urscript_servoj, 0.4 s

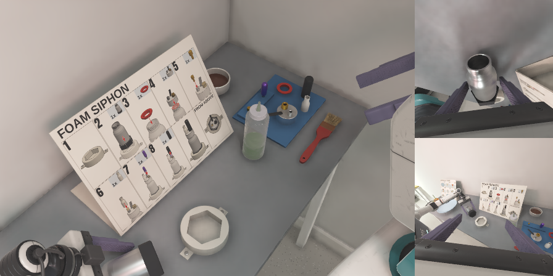R joints 56 64 13 134 -63 93 41, 320 -194 389, 52 68 -52, 62 -71 -32, 128. L joints 45 53 -38 84 -77 93 99, 455 253 32, -13 -63 -77, 98 -20 0, 92. Torso joints 378. Base. Camera 77 333 909, 51 -37 -78, -60 -80 -1
servoj([0.9737, 1.1091, 0.2328, 2.3423, -1.1005, 1.6209, 0.7096]) # right
rq_move(0) # right
servoj([0.7768, 0.9334, -0.6699, 1.4655, -1.3390, 1.6294, 1.7341]) # left
rq_move(73) # left
set_torso([0.378])
set_base([0.000, 0.000, 0.0000])

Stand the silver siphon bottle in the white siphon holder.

servoj([0.7764, 0.9332, -0.6695, 1.4646, -1.3382, 1.6298, 1.7331]) # left
rq_move(140) # left
